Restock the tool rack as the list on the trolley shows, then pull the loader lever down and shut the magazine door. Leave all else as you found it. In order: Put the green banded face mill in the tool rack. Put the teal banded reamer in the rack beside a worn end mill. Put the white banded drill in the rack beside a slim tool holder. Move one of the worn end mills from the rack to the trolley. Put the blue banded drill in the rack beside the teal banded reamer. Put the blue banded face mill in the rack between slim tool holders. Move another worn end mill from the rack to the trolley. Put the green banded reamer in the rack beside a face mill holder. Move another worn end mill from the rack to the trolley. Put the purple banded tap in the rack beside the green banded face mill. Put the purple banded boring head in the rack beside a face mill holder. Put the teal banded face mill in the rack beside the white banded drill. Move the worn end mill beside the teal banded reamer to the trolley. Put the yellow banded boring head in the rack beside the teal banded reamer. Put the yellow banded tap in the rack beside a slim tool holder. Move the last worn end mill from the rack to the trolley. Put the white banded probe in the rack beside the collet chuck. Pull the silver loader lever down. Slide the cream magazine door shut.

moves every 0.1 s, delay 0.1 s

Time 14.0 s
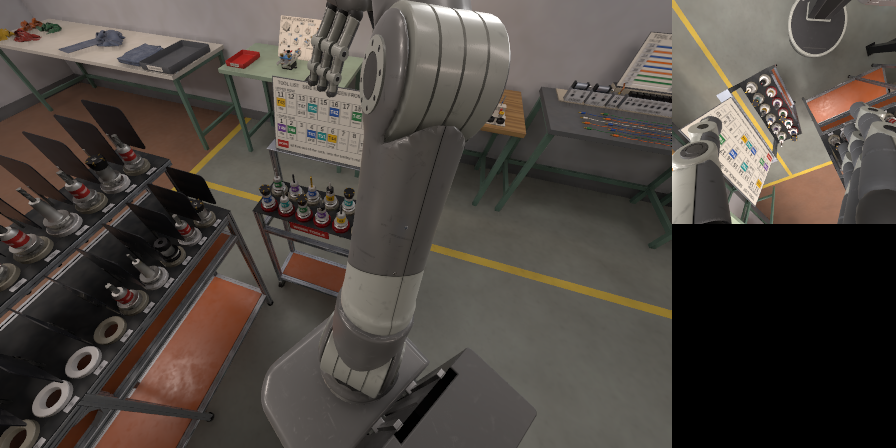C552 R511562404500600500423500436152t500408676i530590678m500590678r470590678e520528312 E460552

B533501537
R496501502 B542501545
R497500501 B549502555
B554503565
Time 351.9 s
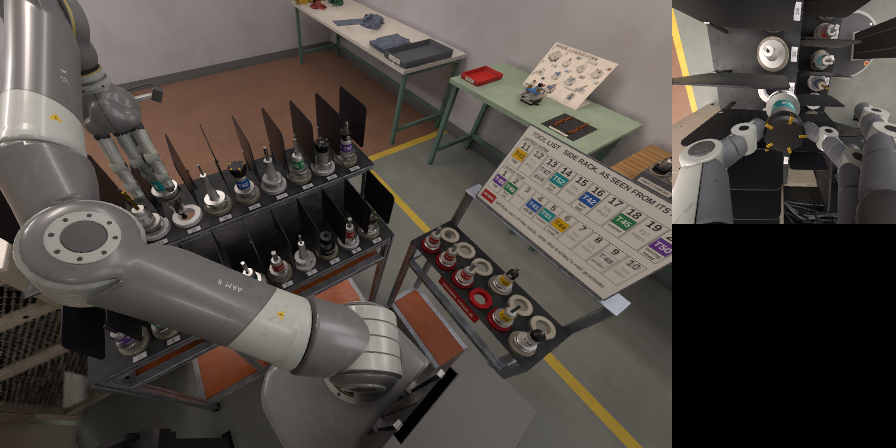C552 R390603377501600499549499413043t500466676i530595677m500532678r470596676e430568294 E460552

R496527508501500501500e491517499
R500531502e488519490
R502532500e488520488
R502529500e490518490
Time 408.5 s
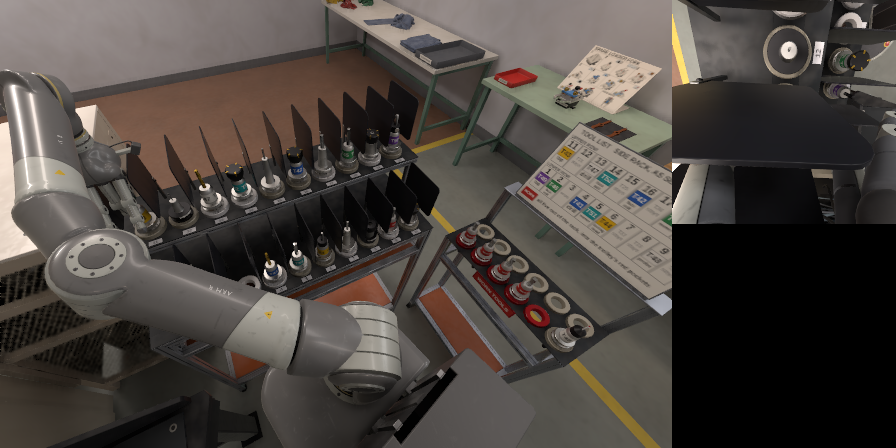C552 R364632372500600500544500410024t500476675i530621661m500522678r470621661e421586295 E460552

R500486500i500503497
R501472500i500504496
R501457500
R504448500i500505496
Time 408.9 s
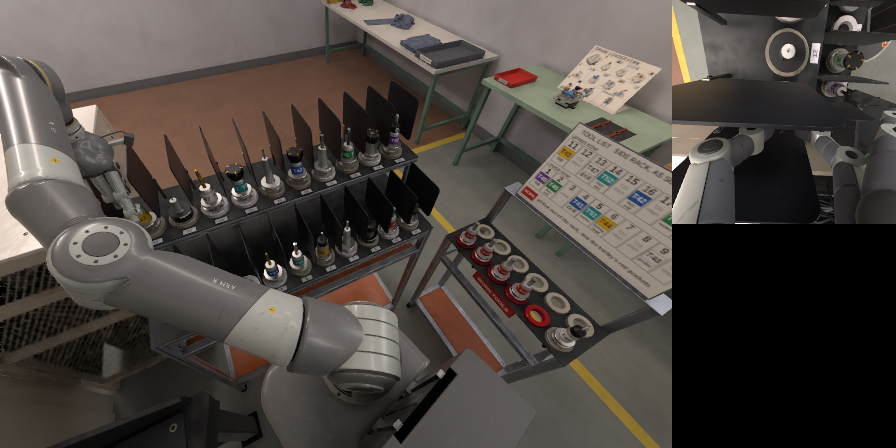C552 R364624372500600500544500410024t500476675i530620661m500522678r470621660e423582297 E460552

R509444499
R517452496i500504496
R528467493i500501499
R535482490e501485466
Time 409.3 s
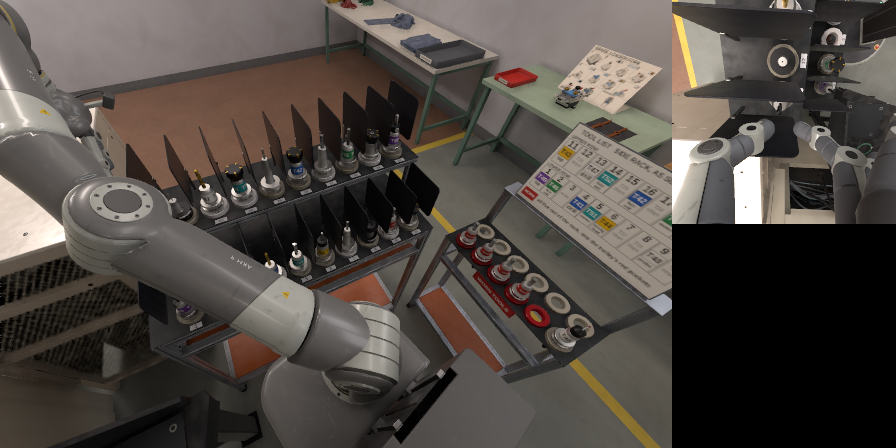C552 R369602371500600501544501410024t500476675i530624657m500522678r470621660e431570303 E460552

R537492489
R540498490
R544500490
R550501490t500499500
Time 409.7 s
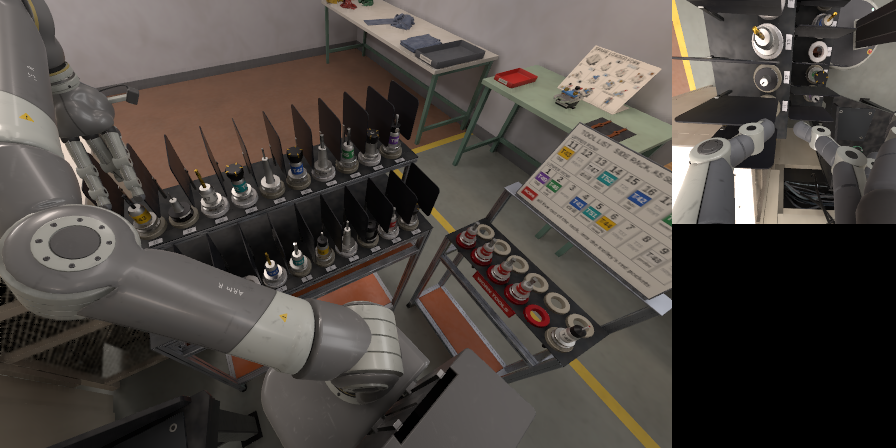C552 R386599367499600500544501410024t500476675i530624657m500522678r470621660e431565287 E460552

R555503490e498503469
R560506492e496507474
R564509496e495510481
R566511501e493512491
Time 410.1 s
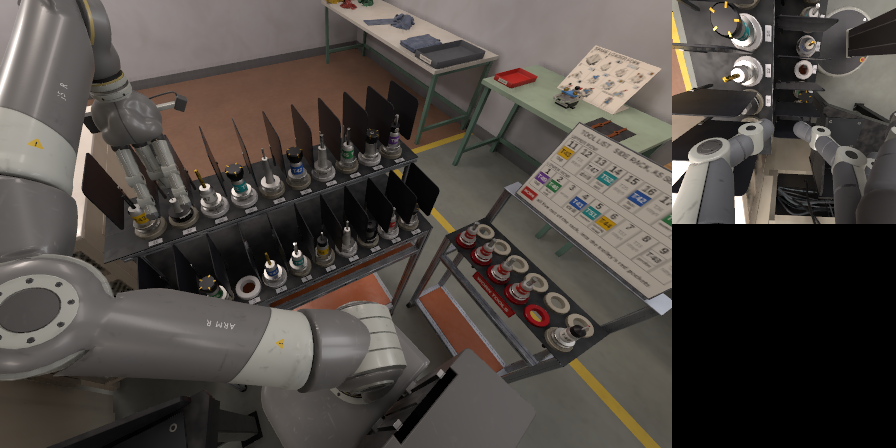C552 R410600363499600501544501410024t500475675i530624657m500522678r470621660e430566273 E460552

R567514505e490515501
R565518510m500501500e488518512
R563521515e487520523
R562523519e488521533
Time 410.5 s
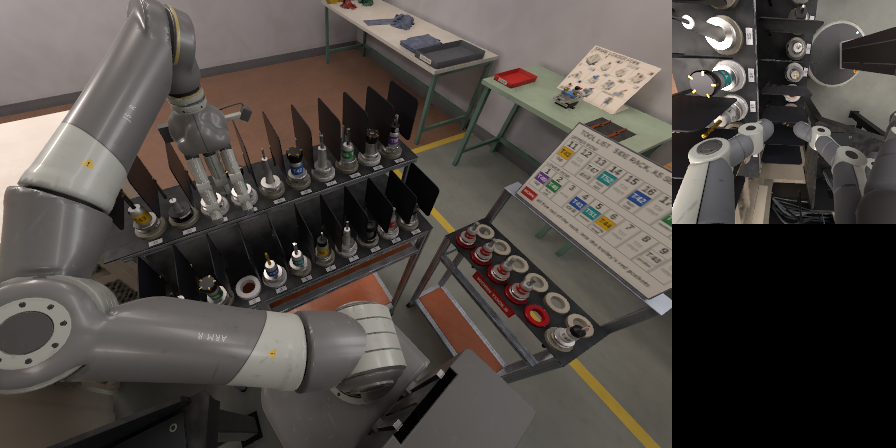C552 R439607366499600500544501410025t500475675i530624657m500523678r470621660e426572273 E460552

R561524522e490522540
R559525524e492523546
R558526524e496523551
R559527524t500499500e500523553
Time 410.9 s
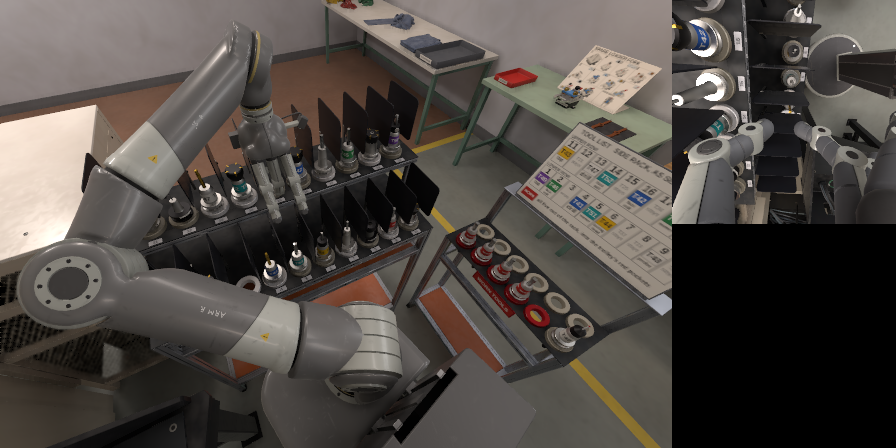C552 R465618375499600500544500410025t500475675i530624657m500523678r470621660e423580290 E460552

R560526525e506522557
R560526525e511520557
R559527524e515521556
R559526524e520521556
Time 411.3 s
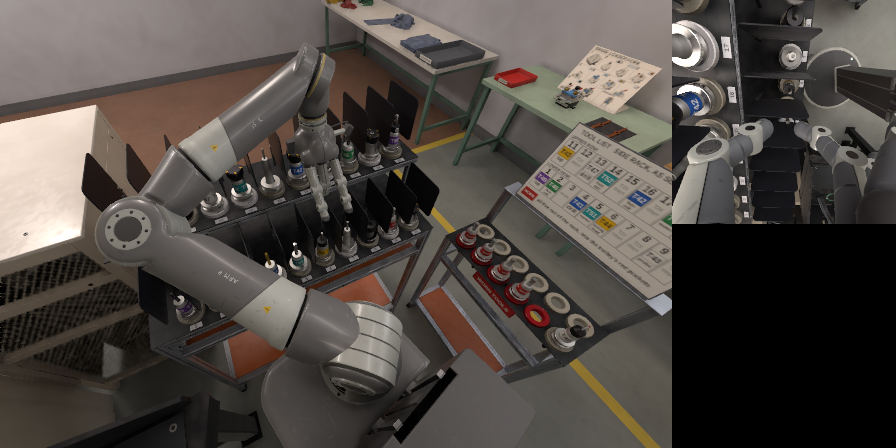C552 R490629385499600499544500410026t500474676i530624657m500523678r470621660e425588314 E460552

R559526524e525521555
R559526524m500501500e530520553
R560526524e534519550
R560526524e537519547
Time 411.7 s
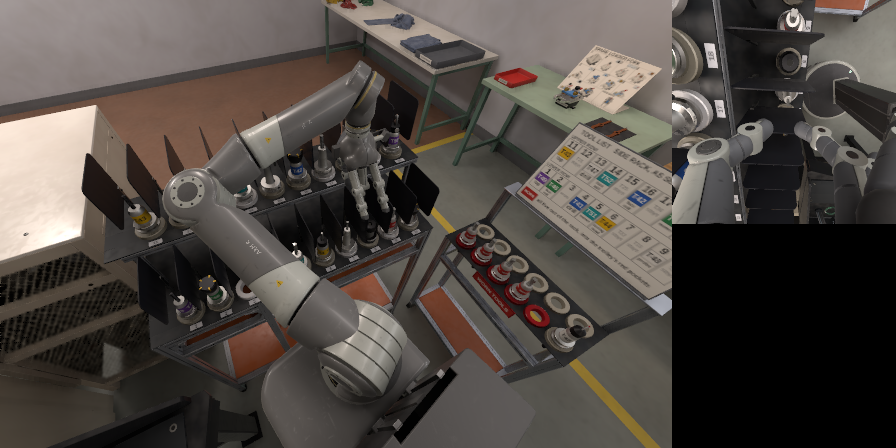C552 R516640395499600499544500410027t500474676i530624657m500524678r470621660e437595338 E460552

R559527525e541519544
R557526523e542518539
R552523521e539516532
R542518517e533512524
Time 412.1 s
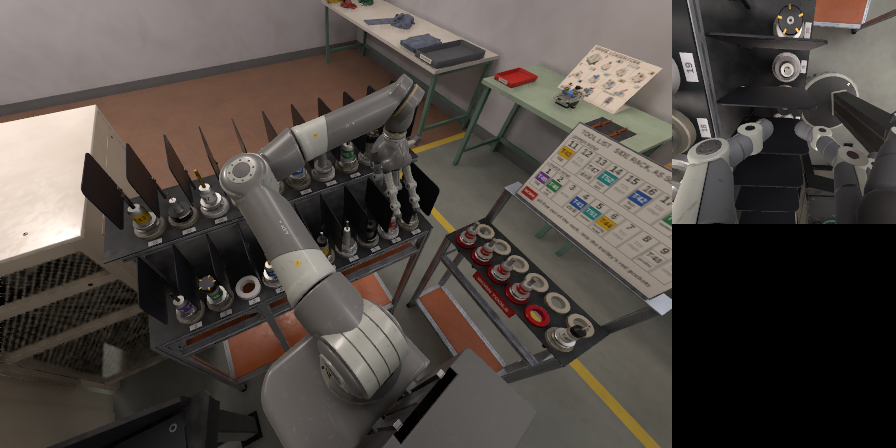C552 R540651405499600499544500410027t500474676i530624657m500524678r470621660e454602357 E460552

R530513512e524510516
R517508506
R507504502
hold
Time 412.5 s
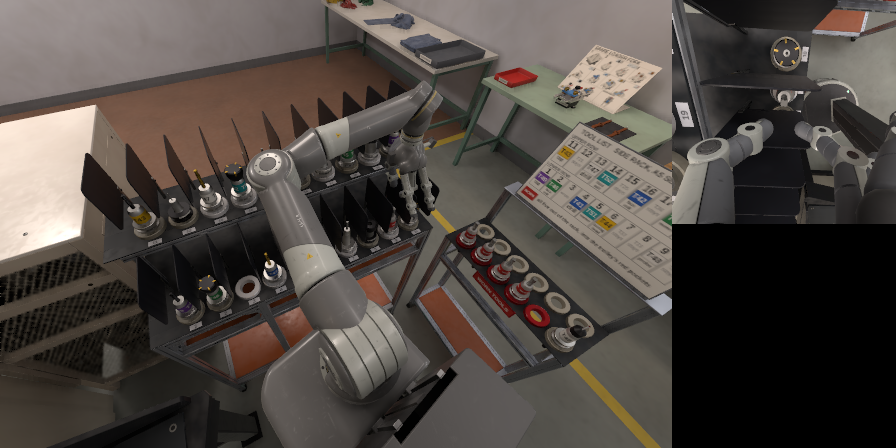C552 R551656410499600500544500410027t500474676i530624657m500524678r470621660e466605365 E460552

hold
R500508501
R500518501
R500533500
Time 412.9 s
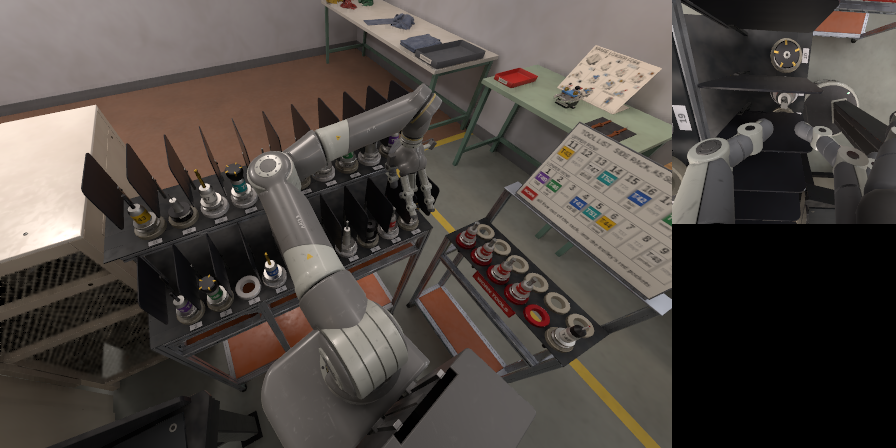C552 R552659410500600500544500410027t500474676i530624657m500524678r470621660e466606365 E460552

R500544500e497529501
R500549500e497535501
R500547500
R500536499
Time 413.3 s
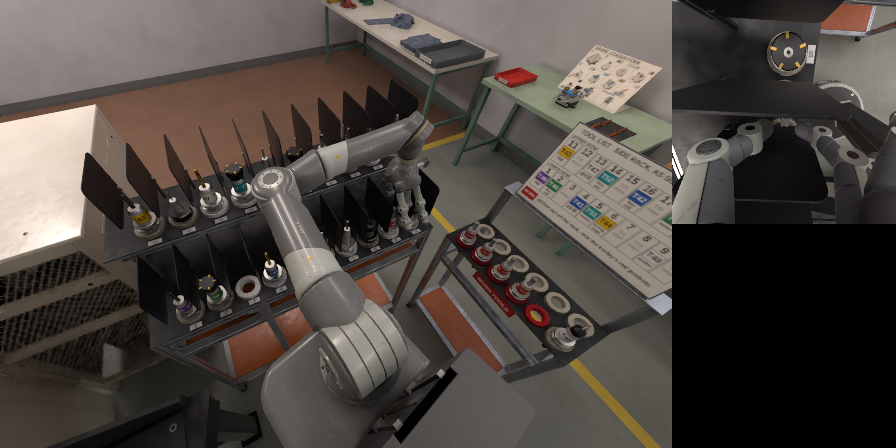C552 R552678410500600500544500410027t500474676i530624657m500524678r470621660e465619365 E460552

R500524499
R500511500
hold
hold
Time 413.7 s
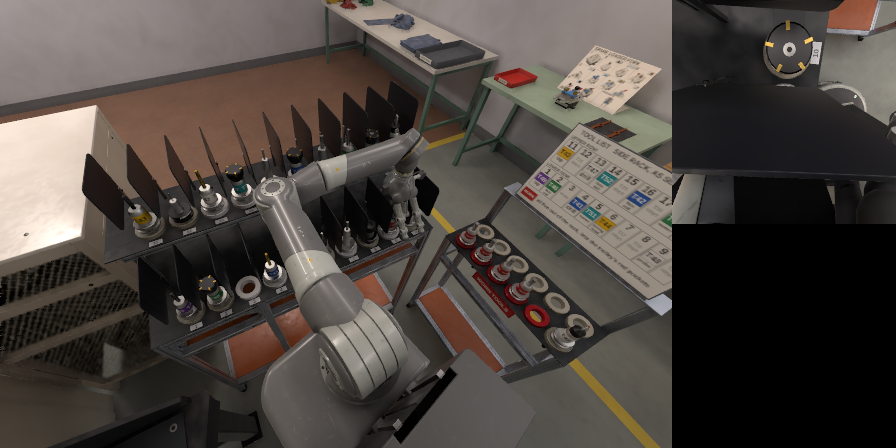C552 R552687410500600500544500410027t500474676i530624657m500524678r470621660e464625365 E460552

Rt500503500m500495500r500504496
Rt500504500
Rm500495500
Rt500504501m500495500
Rt500504500m500495500
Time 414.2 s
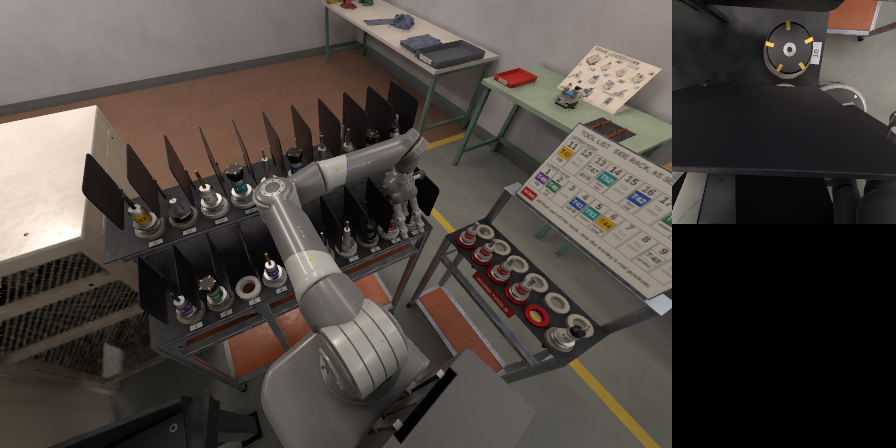C552 R552687410500600500544500410019t500477675i530624657m500519678r470620661e464625365 E460552

Rt500504500m500494500
Rt500505500m500500499
Rt500505500
Rt500504498m500490496r500504496
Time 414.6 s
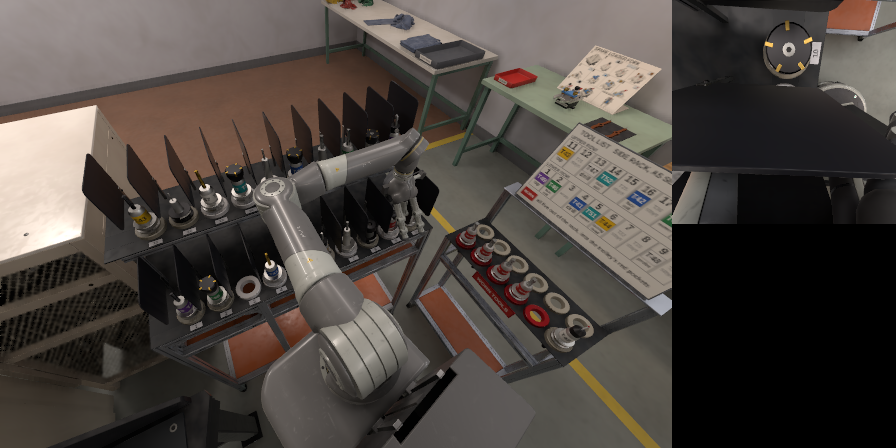C552 R552687410500600500544500410014t500481676i530624657m500518679r470620661e464625365 E460552

Rt500512494i500496504m500474489r500501499
Rt500521489i500493506m500461480r500497502
Rt500524488i500493506m500460478r500494504
Ri500492506r500494505
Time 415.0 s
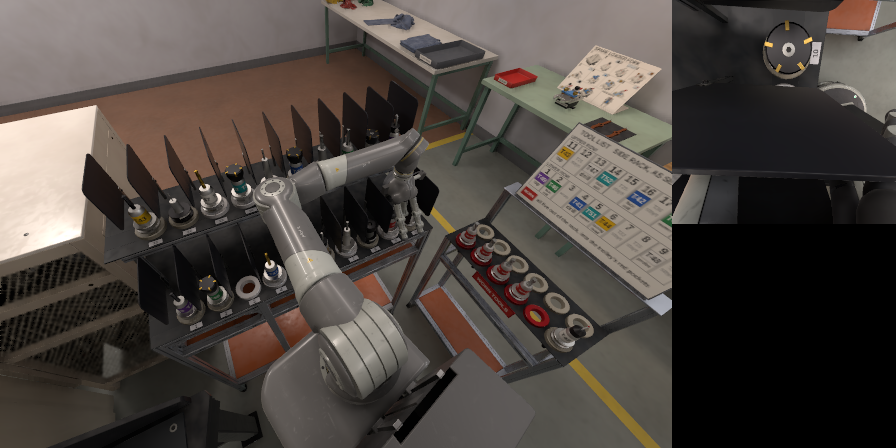C552 R552687410500600500544500410009t500483675i530620661m500515677r470615665e464626365 E460552

Ri500492506r500497502
Ri500492506m500462479r500499501
Ri500492505
Ri500492505r500496502
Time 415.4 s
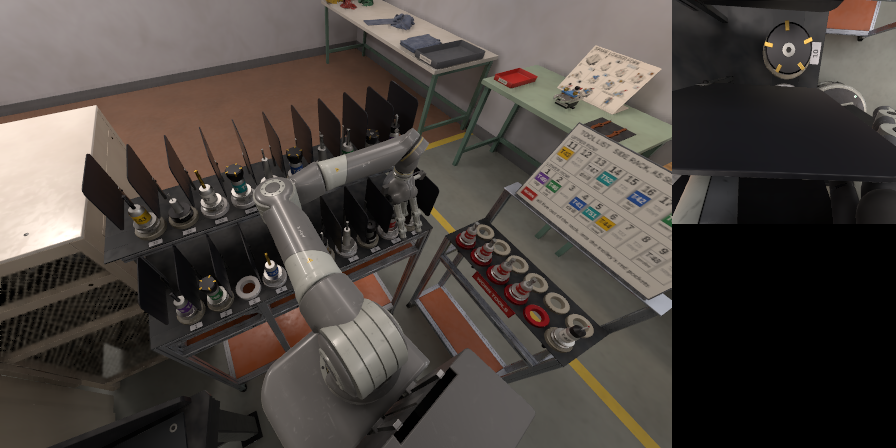C552 R552687410500600500544500410009t500483675i530611668m500515677r470610669e464626365 E460552

Rr500498501
Ri500494504r500498501
Ri500495503r500495503
hold
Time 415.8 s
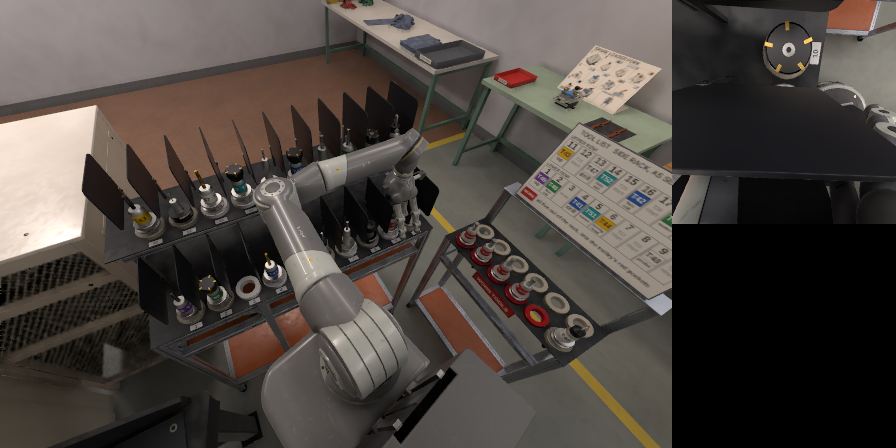C552 R552687410500600500544500410009t500483675i530603673m500515677r470607671e464626365 E460552

Ri500499500
hold
Ri500499500
Ri500497501r500499500
hold
R499497500i500496502r500499500
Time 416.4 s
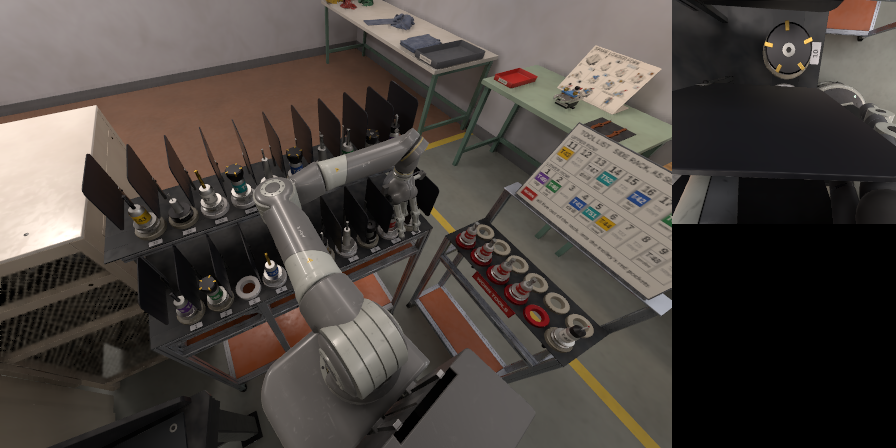C552 R552687410500600500544500410009t500483675i530599675m500515677r470601674e464626365 E460552

R499494500i500496501r500497501
R499488500
R500479500r500496502
R500468499t500524488r500496502e502482502
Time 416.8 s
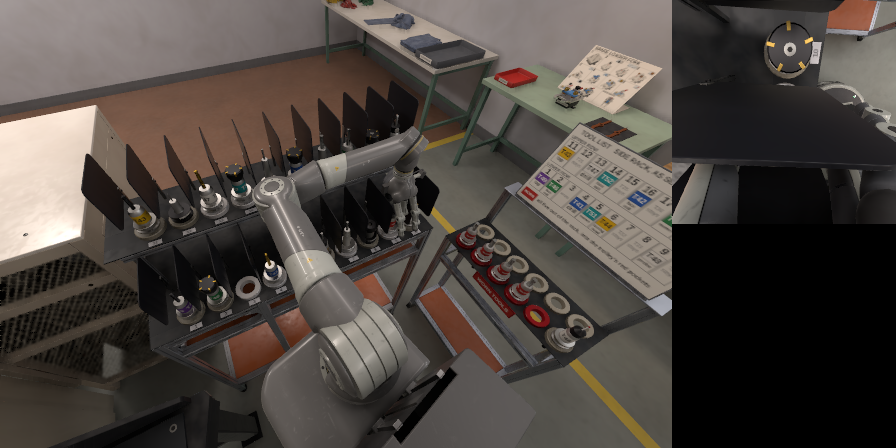C552 R552685410500600500544500410009t500483675i530594676m500515678r470598675e464625364 E460552

R500457499e502477501
R500454499
R501458499
R501469499
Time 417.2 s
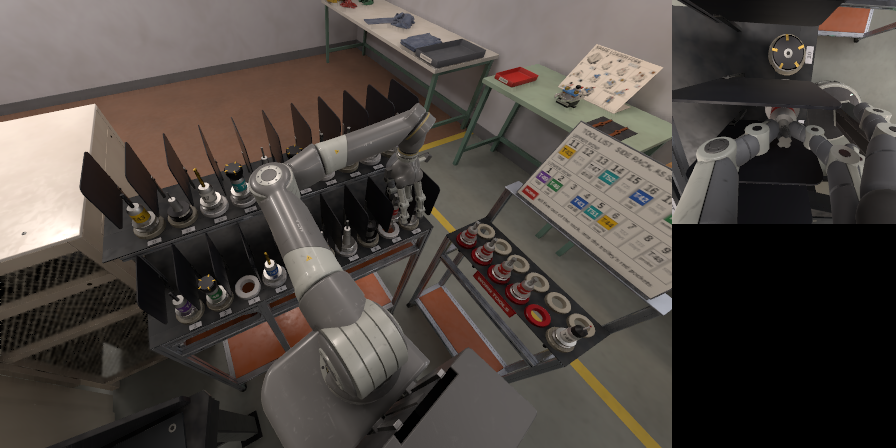C552 R552667410500600500544500410009t500483675i530594676m500515678r470595677e464615365 E460552

R501479498
R500488498
hold
hold
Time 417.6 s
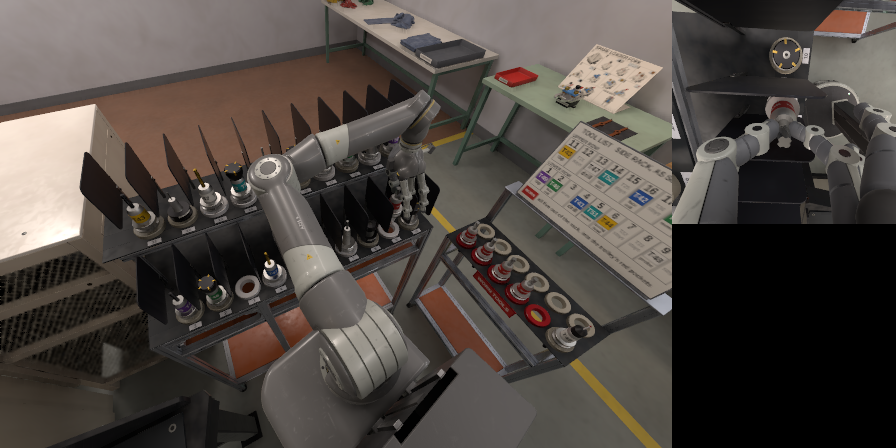C552 R552661410500600500544500410009t500483675i530594676m500515678r470595677e465609365 E460552

hold
hold
hold
hold
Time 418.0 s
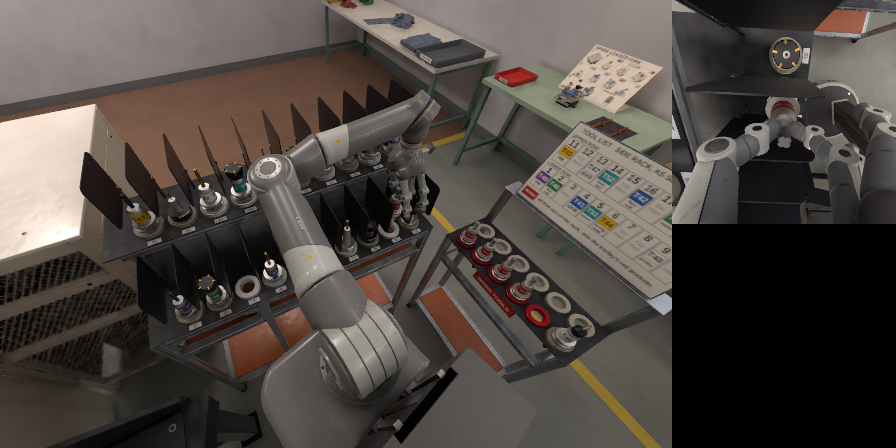C552 R552661410500600500544500410009t500483675i530594676m500515678r470595677e465608365 E460552

R499496498
hold
R500495499
hold
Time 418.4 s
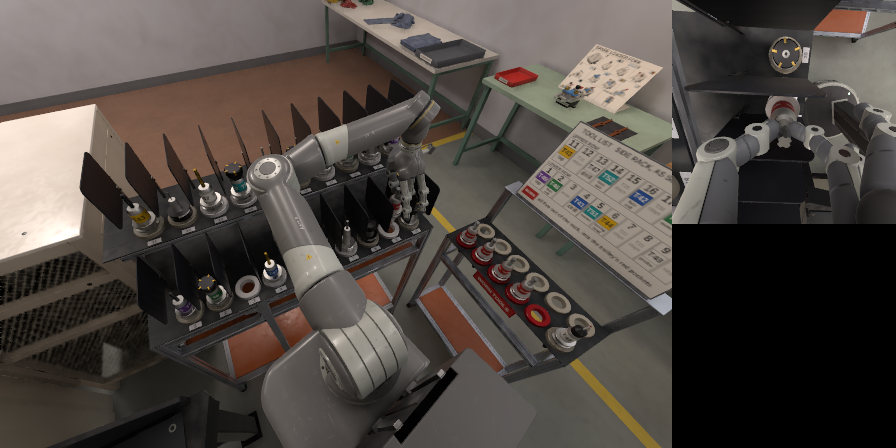C552 R552661409500600500544500410009t500483675i530594676m500515678r470595677e465609364 E460552

R500495499
R502492495
R504488489
R509489479e501500501
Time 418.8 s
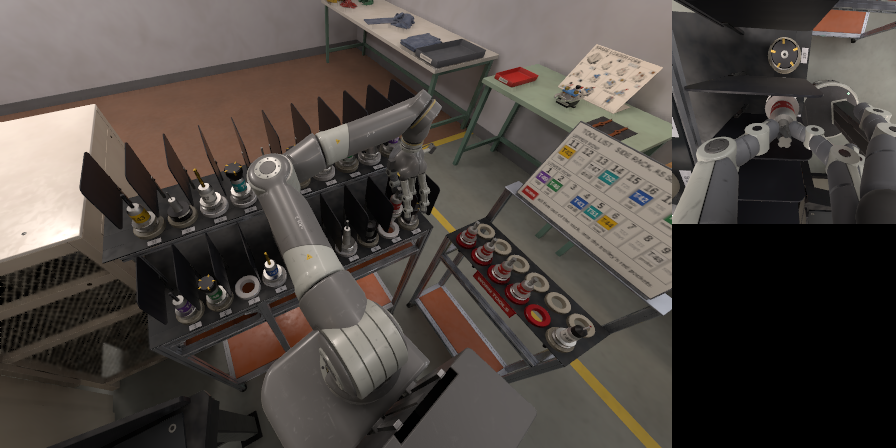C552 R552660408500600500544500410009t500483675i530594676m500515678r470595677e465608364 E460552

R515493469
R522497460
R529499454500501500500
R537501453500506500500e523509512
